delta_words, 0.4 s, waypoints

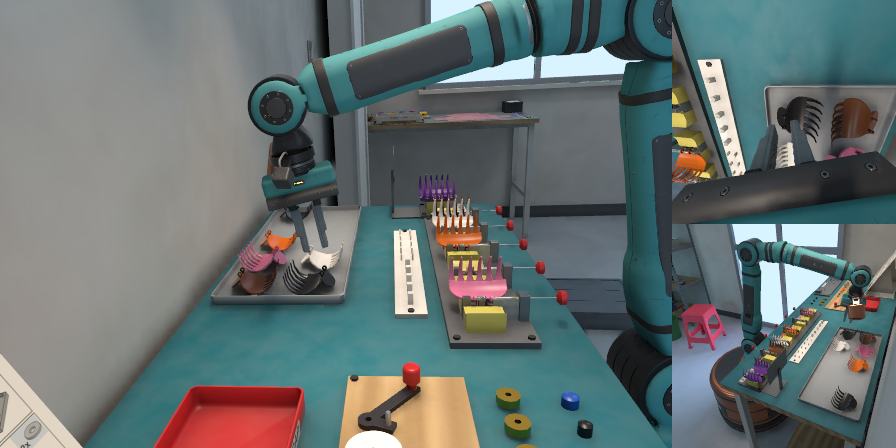R -50 272 799, 17 99 4, -98 17 -11, 19. Camera 365, -2 29 96, 100 5 0

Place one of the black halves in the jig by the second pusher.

R left 48 down 24 away 21 cw 16 tipleft 4 open 1
